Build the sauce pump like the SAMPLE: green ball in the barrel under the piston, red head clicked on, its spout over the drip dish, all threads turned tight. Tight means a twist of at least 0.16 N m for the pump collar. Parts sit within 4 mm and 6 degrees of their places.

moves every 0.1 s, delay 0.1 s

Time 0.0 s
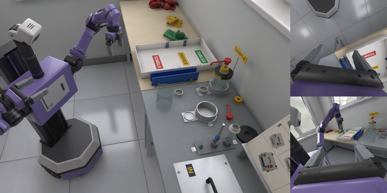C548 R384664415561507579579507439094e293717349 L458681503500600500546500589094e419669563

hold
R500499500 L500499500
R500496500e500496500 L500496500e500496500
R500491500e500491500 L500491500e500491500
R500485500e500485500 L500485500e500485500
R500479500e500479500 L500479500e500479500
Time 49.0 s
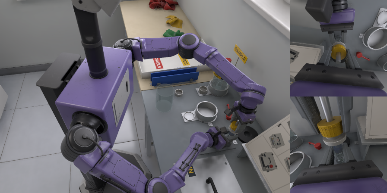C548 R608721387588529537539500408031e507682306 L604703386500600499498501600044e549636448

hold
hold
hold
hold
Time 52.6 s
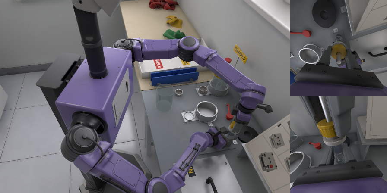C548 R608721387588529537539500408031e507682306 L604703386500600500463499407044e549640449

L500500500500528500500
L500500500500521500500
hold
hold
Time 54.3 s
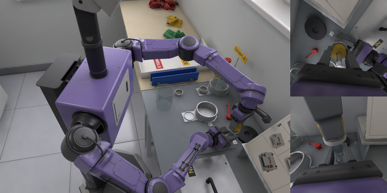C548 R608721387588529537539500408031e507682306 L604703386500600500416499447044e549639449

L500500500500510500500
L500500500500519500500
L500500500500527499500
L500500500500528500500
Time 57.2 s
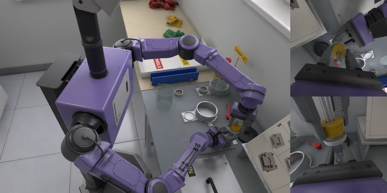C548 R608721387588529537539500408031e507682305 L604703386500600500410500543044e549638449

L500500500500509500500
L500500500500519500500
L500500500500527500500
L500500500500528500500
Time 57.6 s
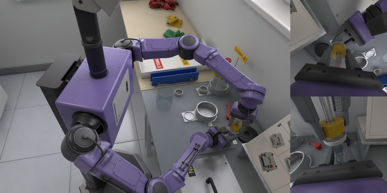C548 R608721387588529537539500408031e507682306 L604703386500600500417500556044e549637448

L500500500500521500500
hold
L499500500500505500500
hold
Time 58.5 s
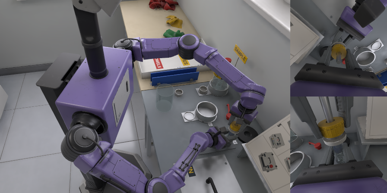C548 R608721387588529537539500408031e507682306 L604703386500600500432500573044e549637448

L500500500500528500500
L500500500500521500500
hold
L499500500500505500500
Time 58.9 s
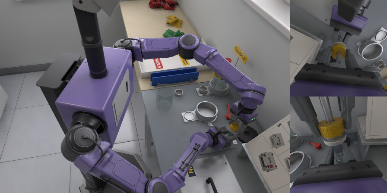C548 R608721387588529537539500408031e507682306 L604703386500600500454500589044e549637448

hold
hold
hold
L500500500500509500500
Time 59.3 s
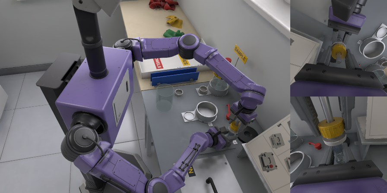C548 R608721387588529537539500408031e507682305 L604703386500600500456500590044e549637448

L500500500500519500500
L500500500500527500500
L500500500500528500500
L500500500500521500500
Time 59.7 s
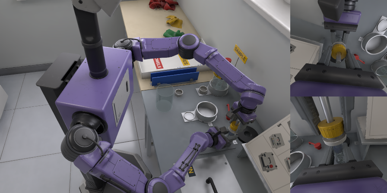C548 R608721387588529537539500408031e507682306 L604703386500600500478500598044e549636448

hold
L499500500500505500500
hold
hold
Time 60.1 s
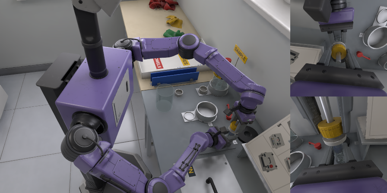C548 R608721387588529537539500408031e507682306 L604703386500600500488500599044e549636448

hold
L500500500500500500510
hold
hold
L500500500
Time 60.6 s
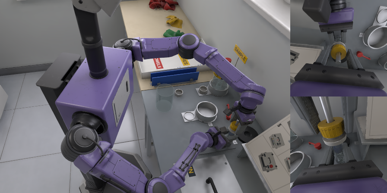C548 R608721387588529537539500408031e507682305 L604703386500600500488500599054e549636448

L500500500500492501500
L500500500500478501500
L500500500500459500500
L500500500500441500500
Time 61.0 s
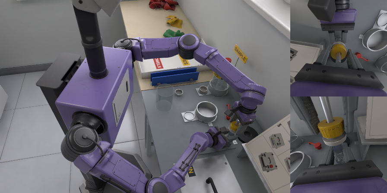C548 R608721387588529537539500408031e507682305 L604704386500600500471500596054e549637448

L499500500500428500500
L500500500500422500500
L500500500500419500500
L500500500500418500500e501507502
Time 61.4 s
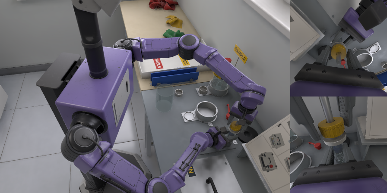C548 R608721387588529537539500408031e507682305 L604704386500600500411500546054e549637448

L499500500500417500500
L500500501500417500500
L500499500500418500500
L500500500500418500500
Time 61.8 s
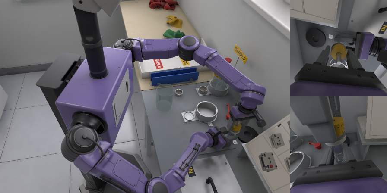C548 R608721387588529537539500408031e507682305 L604704386500600500408500460054e549639449

L500500500500423500500
L500500500500432500500
L500500500500450500495
L499499500500470500500
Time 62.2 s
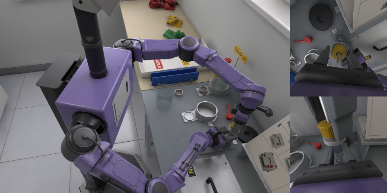C548 R608721387588529537539500408031e507682305 L604704386500600500462500408049e549640449

L499500500
hold
L500500500500499500490
hold
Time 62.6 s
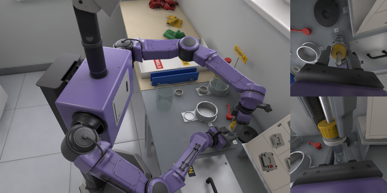C548 R608721387588529537539500408031e507682305 L604703386500600500473500404044e549641449

hold
hold
L500500500500500500494
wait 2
L500500500500509500500
L500500500500518500500
L500500500500527500500
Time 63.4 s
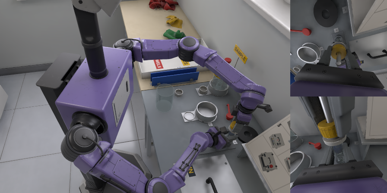C548 R608721387588529537539500408031e507682306 L604703386500600500467500406044e549640449

L500500500500528500500
L500500500500522500500
hold
hold
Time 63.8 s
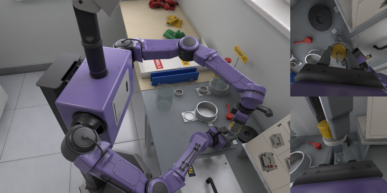C548 R608721387588529537539500408031e507682306 L604704386500600500444500417044e549640449

hold
hold
hold
L500500500500509500500
L500500500500519500500
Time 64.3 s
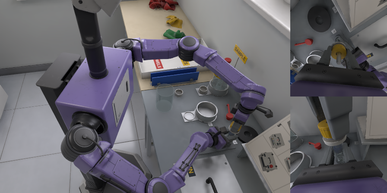C548 R608721387588529537539500408031e507682306 L604704386500600500442500419044e549640449

L500500500500527500500
L500500500500528500500
L500500500500521500500
hold
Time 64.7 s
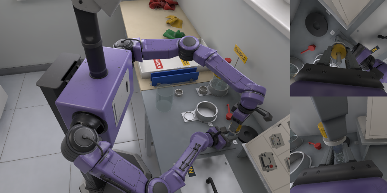C548 R608721387588529537539500408031e507682306 L604704386500600500422500438044e549639449

L500500500500505500500
hold
hold
hold
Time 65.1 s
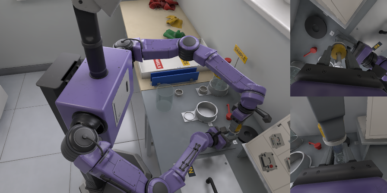C548 R608721387588529537539500408031e507682306 L604704386500600500419500441044e549639449

L500500500500509500500
L500500500500519500500
L500500500500527500500
L500500500500528500500
L500500500500521500500
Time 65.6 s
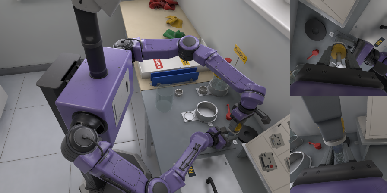C548 R608721387588529537539500408031e507682306 L604704386500600500409500457044e549639449

hold
L500500500500505500500
hold
hold
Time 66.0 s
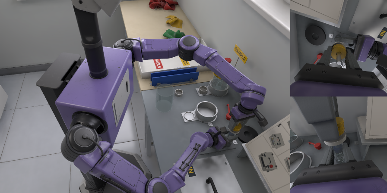C548 R608721387588529537539500408031e507682306 L604704386500600500404500471044e549639449

hold
L500500500500510500500
L500500500500519500500
L500500500500527500500
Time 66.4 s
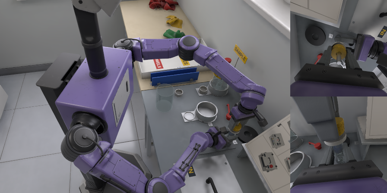C548 R608721387588529537539500408031e507682306 L604704386500600500402500478044e549639449

L500500500500528500500
L500500500500521500500
hold
L500500500500505500500
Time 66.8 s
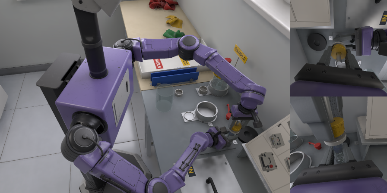C548 R608721387588529537539500408031e507682306 L604704386500600500400500503044e549638449

hold
hold
hold
L500500500500509500500
L500500500500519500500
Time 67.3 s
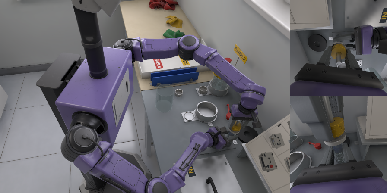C548 R608721387588529537539500408031e507682306 L604704386500600500400500504044e549638449

L500500500500527500500
L499500500500528500500
L499500500500521500500
hold
